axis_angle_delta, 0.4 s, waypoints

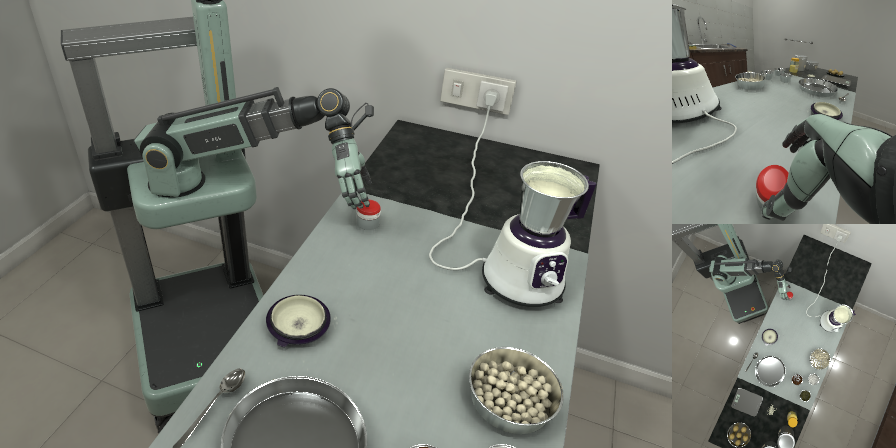R 411 433 102, 21 38 -90, 87 -49 0, 81, tips 15 -1 124, 21 94 126, 4 94 125, -12 95 122. Camera 1446 -62 914, -72 29 -63, 36 93 2

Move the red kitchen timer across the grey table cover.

position: -0.7 -1.2 4.8; rotation: -0.14 -0.21 -0.97 0.1; gripper: 8.1; thumb: 0.0 0.0 0.0; index: 0.0 0.0 0.0; middle: 0.0 0.0 0.0; ring: 0.0 0.0 0.0
